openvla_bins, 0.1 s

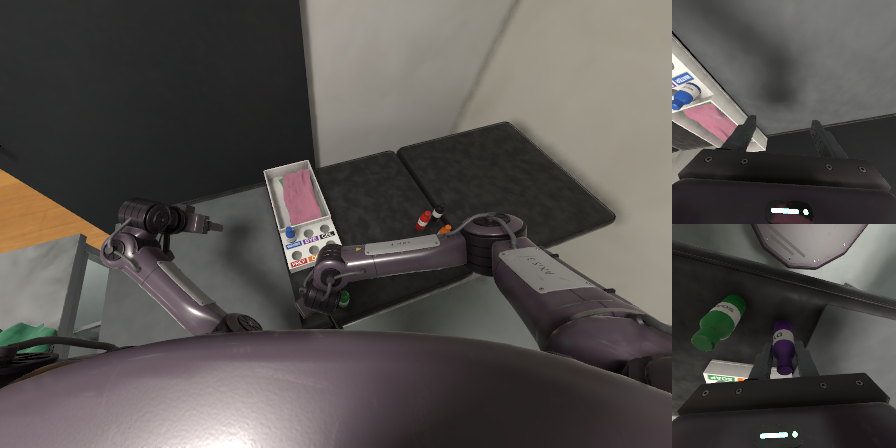R -62 217 701, -16 32 93, -80 52 -31, 31. L -384 8 705, 4 12 99, -100 -8 5, 78. Base. Camera 779, 0 -52 -85

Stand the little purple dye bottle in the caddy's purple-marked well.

128 127 126 128 128 128 66 128 128 128 128 128 128 181 128 128 128
